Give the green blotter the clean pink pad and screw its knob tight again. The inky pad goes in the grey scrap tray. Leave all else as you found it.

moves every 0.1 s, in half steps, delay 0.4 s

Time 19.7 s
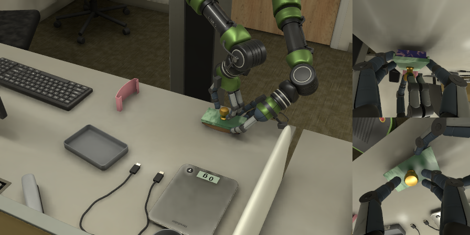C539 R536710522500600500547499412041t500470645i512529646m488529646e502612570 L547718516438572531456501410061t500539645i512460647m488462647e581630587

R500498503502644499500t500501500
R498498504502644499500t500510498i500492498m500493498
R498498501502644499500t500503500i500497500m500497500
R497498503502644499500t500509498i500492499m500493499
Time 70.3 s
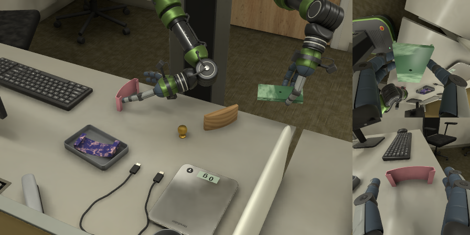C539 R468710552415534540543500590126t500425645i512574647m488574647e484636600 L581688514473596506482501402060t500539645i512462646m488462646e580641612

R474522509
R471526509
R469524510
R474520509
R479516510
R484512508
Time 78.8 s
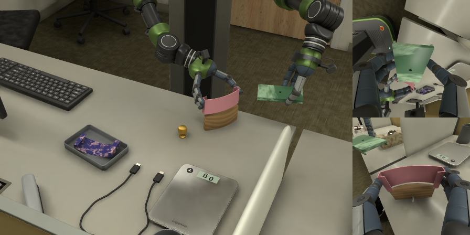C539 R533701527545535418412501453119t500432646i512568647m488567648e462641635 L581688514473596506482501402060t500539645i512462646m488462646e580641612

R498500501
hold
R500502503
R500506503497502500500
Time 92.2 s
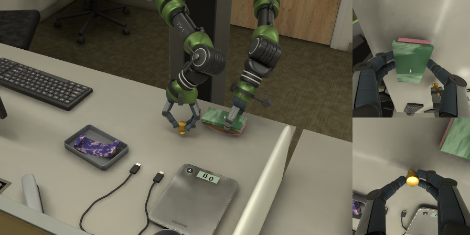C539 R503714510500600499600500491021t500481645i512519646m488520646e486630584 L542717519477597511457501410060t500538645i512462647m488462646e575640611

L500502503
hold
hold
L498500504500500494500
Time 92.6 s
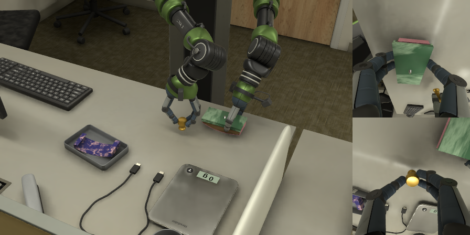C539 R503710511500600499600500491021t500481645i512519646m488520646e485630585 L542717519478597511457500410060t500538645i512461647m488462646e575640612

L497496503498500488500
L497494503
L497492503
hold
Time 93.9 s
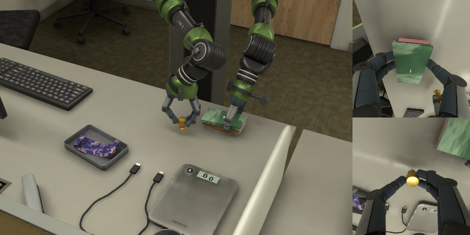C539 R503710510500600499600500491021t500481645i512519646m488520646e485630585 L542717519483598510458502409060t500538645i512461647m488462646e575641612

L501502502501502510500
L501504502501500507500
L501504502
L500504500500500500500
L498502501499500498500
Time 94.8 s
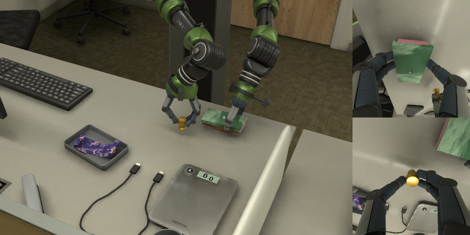C539 R503710510500600499600500491021t500481645i512519646m488519646e485630585 L542717519479597511457500410060t500538645i512461647m488462646e575640611

hold
hold
R509492505500478500500 Lt500491498i500507499m500507499
R521486509500454500500 Lt500501500i500501500m500501500
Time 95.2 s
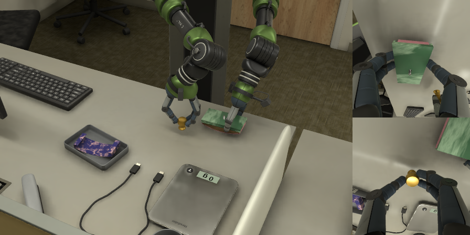C539 R503710511500600499600500491021t500481645i512519646m488519646e485630585 L542718519480598510457500410060t500538645i512461647m488462646e575640612

R538478515502422499500 Lt500502500i500498500m500499500
R554474520502398499500 L501498502t500502500i500497500m500497500
R572476526500382500500 L504498499504500507500t500503500i500496500m500496500
R585482530500374500500 L507500496510500518500t500508500i500493500m500492500
R594488534498374501500 L515500493517500533500t500510500i500492500m500492500
R596492534500376500500 L522502492523500546500t500504500i500497500m500497500
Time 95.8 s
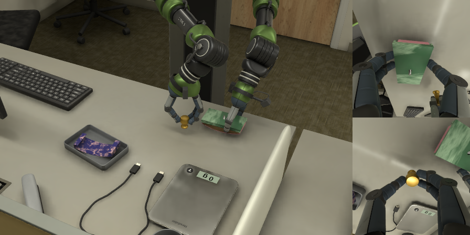C539 R506709511500600500599500511021t500481645i512519646m488519646e485632589 L542718519480598510457500410063t500540645i512460647m488461646e575640612

R589498532500388497500 L527500488525500555500
R578502528500402494500 L527500488525498558500
R560504522501424492500 L522498489521498550500
R544504518501446492500 L516498494516498538500t500495500i500504500m500505500
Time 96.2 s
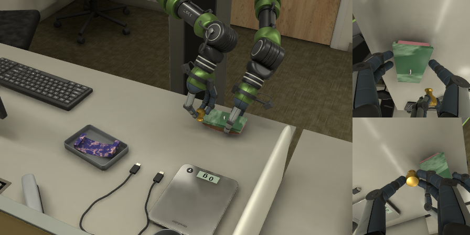C539 R521705516500600501563500577021t500481645i512519646m488519646e483637601 L543718518469594515457501410079t500549645i512453647m488453646e576640607

R526502512500470494500 L509498498509500524500t500494500i500505500m500506500
R512498508499486496500 L503498500
R504498505 Lt500495500i500505500m500505500
Lt500496500i500505500m500504500
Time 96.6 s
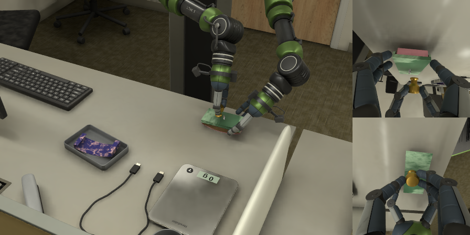C539 R533706520501600501519498598021t500481645i512519646m488519646e482638604 L546718517445580526458500409078t500548645i512453647m488453646e579637597

Lt500496500i500503500
Ri500494499m500493498 Lt500488498i500509499m500509499
Lt500481496i500514498m500514498
Lt500484497i500513498m500512498
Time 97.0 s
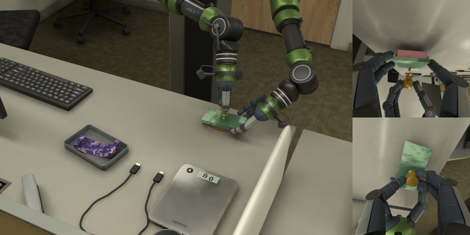C539 R536706522503600502505498600021t500481645i512519646m488519646e482638605 L548718516437572529458500409066t500542645i512458647m488459646e581635591

Rt500505499 Lt500487498i500511498m500511499
Ri500495498m500494498 Lt500492500i500508499m500507500
Rt500504499i500496498m500495498 Lt500494500i500506499m500505500
R498498501t500504499i500497499 Lt500496500i500505499m500503500
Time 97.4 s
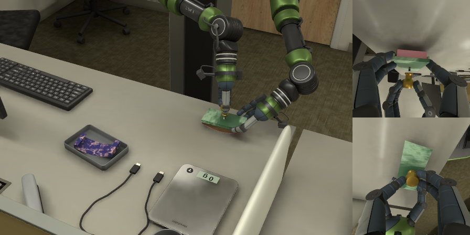C539 R536706521504600502505498600021t500481645i512518647m488519646e482638605 L547718516437572529458500409059t500537645i512461647m488462646e581635591

Rt500503499i500498499m500497499 Lt500496500i500504500m500502500
Rt500504499 Lt500497500i500503500m500501500
Ri500497499 Lt500497500
Rt500505499m500496499 Li500504500
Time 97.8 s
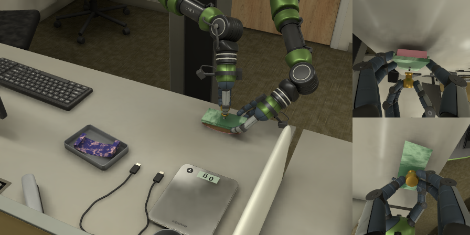C539 R536706521504600502505498600021t500480645i512518646m488519646e482638605 L548718516437572529458500409059t500538645i512460647m488463646e581635591

Rt500506498i500496499 Lt500496499i500505499m500502500
Lt500495499
Rt500505498
Rt500504499 Lt500495500
Lt500496500i500505500
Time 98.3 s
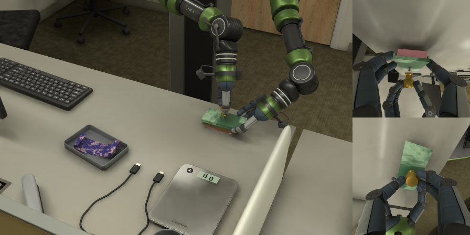C539 R536706521504600502505498600021t500480646i512518646m488519646e482638605 L548718516437572529458500409061t500539645i512460647m488463646e581635591

Rt500505499
hold
hold
R498500501500500503500t500504499i500497499
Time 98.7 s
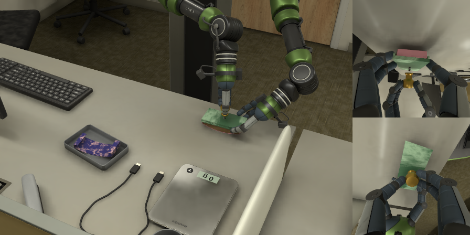C539 R536706521504600502505498600021t500481645i512518646m488519646e482638605 L547718516437572529458500409060t500538645i512460646m488463646e581635591

R500500503498500507500t500503499m500496499
R500502503i500498499m500497499
R500504503500500506500
R498506501i500498500
R498508501
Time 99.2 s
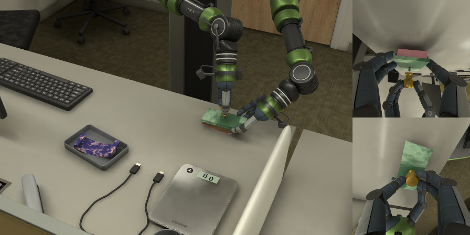C539 R536706521503600502505498600021t500480646i512518646m488519646e482638605 L548718516437572529458500409060t500539645i512460647m488463646e581635591

R498508501t500504499i500497500m500496499
R498508501i500496499
R498508501i500497499
R500508503t500503499i500498499m500497499
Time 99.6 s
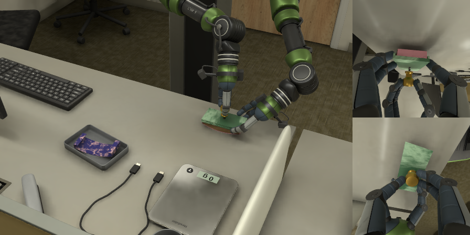C539 R536707522500600501505499600022t500480646i512519646m488519646e483638605 L548718516437572529458500409060t500539645i512460647m488463646e581635591

Rt500502499m500498499
Ri500499499
Ri500498499
R498500501t500510497i500493498m500492498
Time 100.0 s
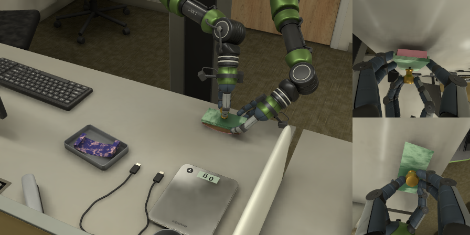C539 R536709521500600501505499600021t500480646i512518647m488519646e483638604 L548718516437572529458500409060t500539645i512460647m488463646e581635591

Rt500520492i500485495m500484495
Rt500529485i500477490m500477490
Rt500529485i500477490m500477490
Ri500477490m500476490
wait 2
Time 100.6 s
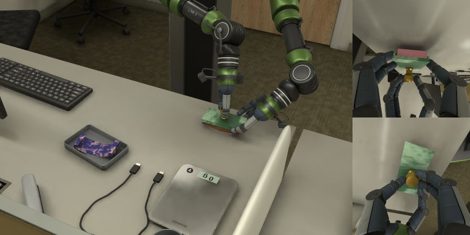C539 R536709521500600501505499600020t500482645i512518646m488519646e483638604 L548718516437572529458500409060t500539645i512460647m488463646e581635591

R498498501500542500500
R497500503500586500500
R498500501498622501500
R498498501500634503500
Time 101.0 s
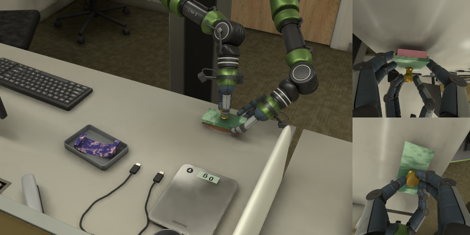C539 R536709521500600502505498600018t500483644i512517646m488518646e483638604 L548718516437572529458500409060t500539645i512460647m488463646e581635591

R498498501500638503500
R497498503500638503500
R497498503500638503500
R497498503501638504500
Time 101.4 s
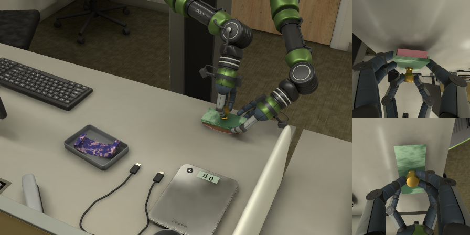C539 R536710522501600502548498588018t500483644i512517646m488518646e487636601 L547718516438572529457500410060t500539645i512460647m488463646e581635591

R497498503503638503500
R498498504503638503500
R498498504503638503500
R497498505503638503500 Li500504500
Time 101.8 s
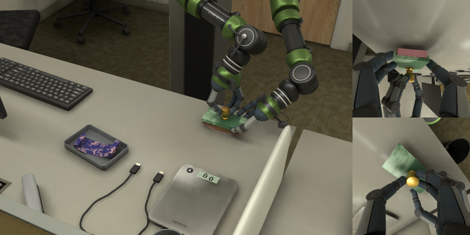C539 R536710522502600501596498529018t500483644i512517646m488518646e496630591 L548718516437572529457500409060t500539645i512460647m488463646e581635591

R495498504501638502500
R495500504503638500500 Lt500496500
R497498503503640500500
R498500504503640500500
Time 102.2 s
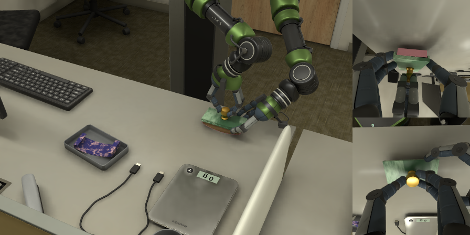C539 R536710522501600500589500454018t500483644i512517646m488518646e503621578 L548718516437572529458500409060t500539645i512461647m488463646e581635591

R498500504503640500500
R498500504502638499500
R498500504502638499500
R498500504502638499500
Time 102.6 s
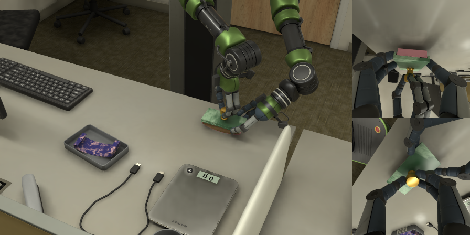C539 R536710522500600500532500405018t500483644i512517646m488518646e501617572 L547718516437572529458500409060t500539645i512461647m488463646e581635591

R498500504502640499500
R498500501502640499500
R498500501502640499500
R498500501499638498500
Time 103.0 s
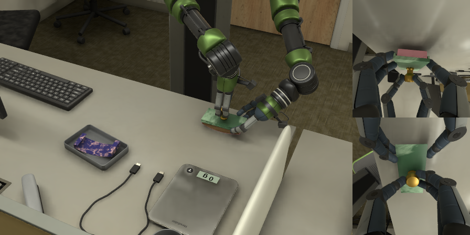C539 R536710522499600500456500410018t500483644i512517646m488518646e492624577 L547718516437572529458500409060t500539645i512461647m488463646e581635591

R500500503499638498500 L500500503
R500500503499638498500
R498500501499636498500
R498500501499630498500t500523489i500480492m500479491
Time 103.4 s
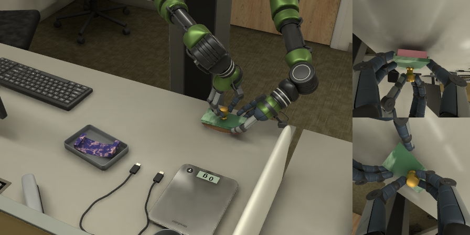C539 R536710522499600502406499466018t500483644i512517646m488518646e484632589 L547718516437572529458500409060t500539646i512461647m488463646e581635591

R501500502497598500500t500510496i500491497m500491497
R501500502497560500500t500499500i500501500m500501500
R501500502497528500500t500498500i500502500m500502500
Rt500498500i500503500m500503500
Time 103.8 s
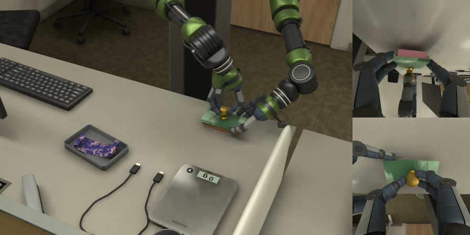C539 R536710522499600502413498549018t500483644i512517646m488518646e479638603 L547718516437572529457500409060t500539646i512461647m488463646e581635591

Rt500497500i500504500m500504500
Rt500491500i500510500m500509500
Rt500490500m500507500
Rt500493501
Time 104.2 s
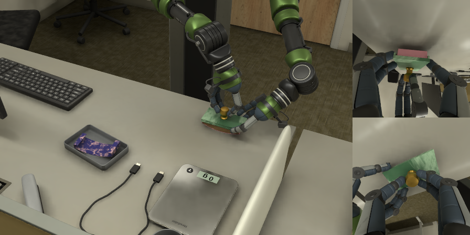C539 R536710522500600502429499570023t500480645i512519646m488520646e479638605 L547718516438572529458500409060t500539646i512461647m488463646e581635591

R498498501500496500500
R498498501500464500500m500501501
R500498503500426500500 Li500504499m500501500
R500498503499390498500
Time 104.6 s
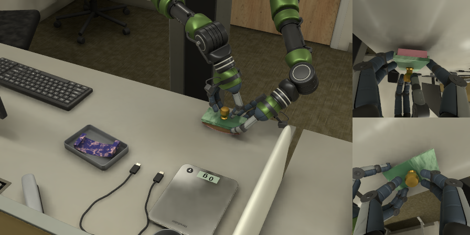C539 R537710522500600501429499571039t500471645i512528646m488527646e478639605 L548718516437572529458500409060t500539646i512461647m488463646e581635591

R500498503500372497500
R501498502500362497500
R503496500500356497500
R501496502500356497500
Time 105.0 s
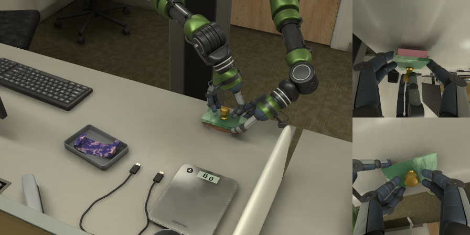C539 R536710522499600502415498553043t500469646i512529646m488529647e479638604 L548718516437572529458500409060t500539646i512461647m488463646e581635591

R500496503502356496500
R500496503503356497500
R500496503503356497500
R500496503502356499500
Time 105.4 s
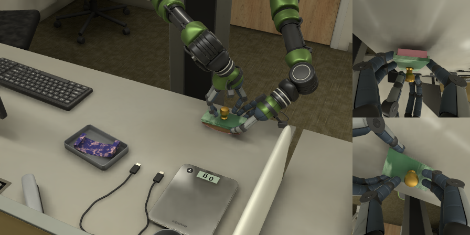C539 R536710522499600501402499479043t500469646i512529646m488529647e481635595 L547718516437572529458500409060t500539646i512460647m488463646e581635591

R498496504502356499500
R498496504503356500500
R497496503503356500500
R497494503503356500500
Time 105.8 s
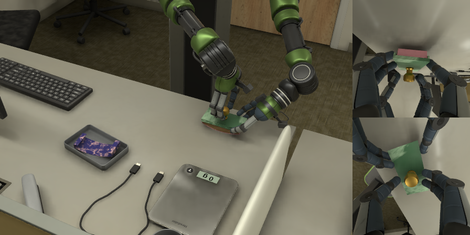C539 R536710522499600500448500414043t500469646i512529646m488529647e489628581 L547718516437572529458500409060t500539646i512460647m488463646e581635591

R497496503503356500500
R498496504503356500500
R498496504503356500500
R497496503500356500500
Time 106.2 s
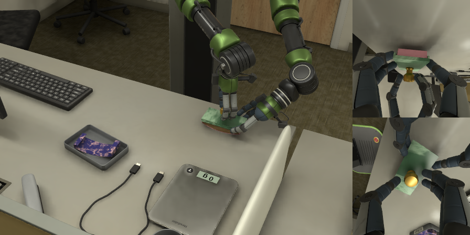C539 R536710522499600501526501404043t500469646i512529646m488529647e499618572 L548718516437572529458500409060t500539646i512460647m488463646e581635591

R497496500500356500500t500501500m500498500
R496498501500356500500
R498498501501356502500t500510497i500493499m500492498
R497498503501356502500t500504500i500497501m500497500
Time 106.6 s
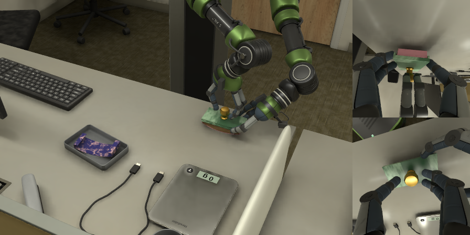C539 R536709522499600501588501453043t500469646i512529646m488529647e504617574 L548718516437572529458500409060t500539646i512460647m488463646e581635591

R498498501502356499500t500508498i500494499m500493498
R497498503502356499500t500516495i500487497m500487496
R498498501502356499500t500498501i500500501m500502501
R498496501500376500500t500493502i500503501
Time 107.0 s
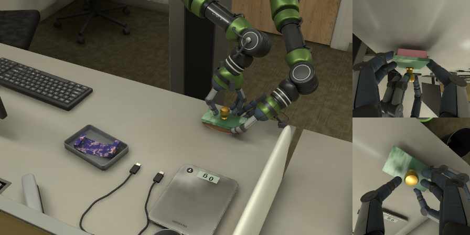C539 R537709521499600502591500541032t500475644i512526646m488524646e498629590 L548718516437572529458500409060t500539646i512461647m488463646e581635591

R498496501499408498500t500493503i500504502m500505502
R498498501499444498500t500511497i500492498m500491498
R498500501499470498500t500525490i500481494m500480493
Rt500504500i500495500m500495500
